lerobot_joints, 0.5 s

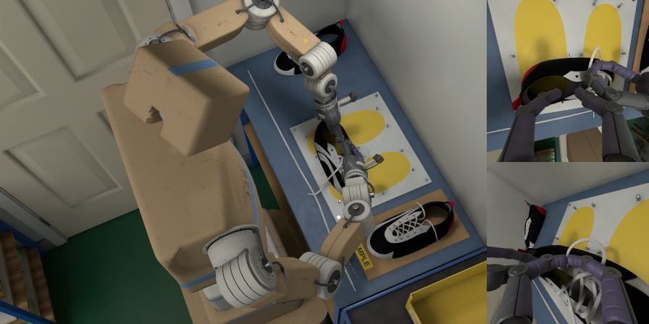R joints 27 3 -44 60 -32 -11 159, 447 74 77, 36 78 -51, 33 -62 -71, 0, tips 0 -8 130, 0 5 132. L joints 81 20 -108 87 -54 -8 -114, 410 121 105, 9 -22 -97, 1 -97 23, 20, tips 0 19 146, 0 -18 146. Torso joints 621. Base. Camera 51 -580 1660, 5 43 -90, 92 -37 -12
{"right_j1.pos": 27.4, "right_j2.pos": 2.7, "right_j3.pos": -43.9, "right_j4.pos": 60.2, "right_j5.pos": -31.8, "right_j6.pos": -11.2, "right_j7.pos": 158.9, "right_grip.pos": 0, "right_thumb_x.pos": 0.0, "right_thumb_y.pos": -7.7, "right_thumb_z.pos": 130.1, "right_index_x.pos": 0.0, "right_index_y.pos": 5.1, "right_index_z.pos": 131.9, "left_j1.pos": 80.6, "left_j2.pos": 20.2, "left_j3.pos": -107.8, "left_j4.pos": 87.3, "left_j5.pos": -54.3, "left_j6.pos": -7.9, "left_j7.pos": -113.9, "left_grip.pos": 16, "left_thumb_x.pos": 0.0, "left_thumb_y.pos": 18.8, "left_thumb_z.pos": 146.5, "left_index_x.pos": 0.0, "left_index_y.pos": -17.8, "left_index_z.pos": 146.1, "t1.pos": 620.9, "forward.pos": 0.0, "left.pos": 0.0, "turn_left.pos": 0.0}

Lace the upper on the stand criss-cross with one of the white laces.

{"right_j1.pos": 27.4, "right_j2.pos": 2.7, "right_j3.pos": -43.9, "right_j4.pos": 60.3, "right_j5.pos": -31.8, "right_j6.pos": -11.3, "right_j7.pos": 158.9, "right_grip.pos": 0, "right_thumb_x.pos": 0.0, "right_thumb_y.pos": -2.7, "right_thumb_z.pos": 126.8, "right_index_x.pos": 0.0, "right_index_y.pos": -4.4, "right_index_z.pos": 125.6, "left_j1.pos": 75.6, "left_j2.pos": 20.3, "left_j3.pos": -109.7, "left_j4.pos": 83.8, "left_j5.pos": -47.1, "left_j6.pos": -9.7, "left_j7.pos": -120.0, "left_grip.pos": 16, "left_thumb_x.pos": 0.0, "left_thumb_y.pos": 18.6, "left_thumb_z.pos": 146.4, "left_index_x.pos": 0.0, "left_index_y.pos": -17.9, "left_index_z.pos": 146.1, "t1.pos": 620.9, "forward.pos": 0.1, "left.pos": 0.0, "turn_left.pos": 0.0}
